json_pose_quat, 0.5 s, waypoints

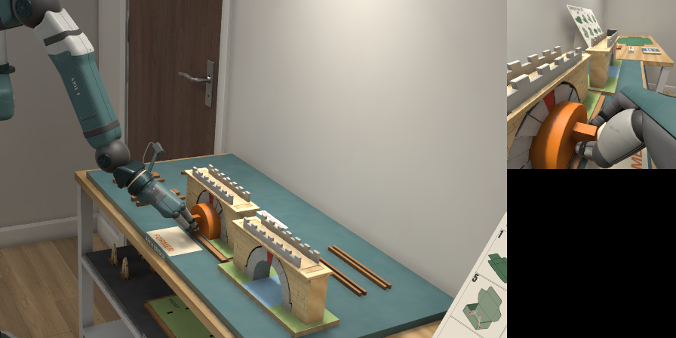R 463 559 49, -11 65 -75, 99 17 0, 1, tips 15 33 124, 16 55 125, 7 44 70. Base. Camera 1858 130 732, -87 35 -35, 35 93 7
{"arm": {"position": [0.463, 0.559, 0.049], "rotation": [0.273, -0.604, -0.713, -0.228], "gripper": 0.001, "thumb": [0.015, 0.033, 0.124], "index": [0.016, 0.055, 0.125], "middle": [0.007, 0.044, 0.070]}, "base": [0.000, 0.000, 0.000]}

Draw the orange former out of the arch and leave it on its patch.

{"arm": {"position": [0.464, 0.546, 0.049], "rotation": [0.271, -0.607, -0.711, -0.230], "gripper": 0.000, "thumb": [0.019, 0.064, 0.109], "index": [0.023, 0.023, 0.107], "middle": [0.007, 0.044, 0.065]}}
